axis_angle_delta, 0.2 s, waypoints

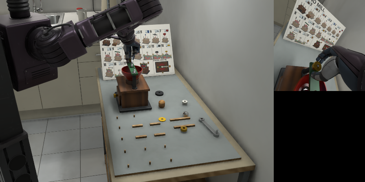R 509 -35 206, -1 -1 -100, 91 42 -1, 32, tips 13 17 104, 20 61 105, 5 62 105, -9 34 53, -18 33 49. Base. Camera -318 -889 656, 63 62 -46, 70 -72 0

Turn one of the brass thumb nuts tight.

position: 0.0 0.2 0.1; rotation: 0.01 0.00 1.00 48.7; gripper: 3.0; thumb: 0.0 0.3 0.0; index: 0.0 -0.2 0.0; middle: 0.0 -0.3 0.0; ring: 0.0 0.0 0.2; little: 0.0 0.0 0.1
base: 0.0 0.0 0.0
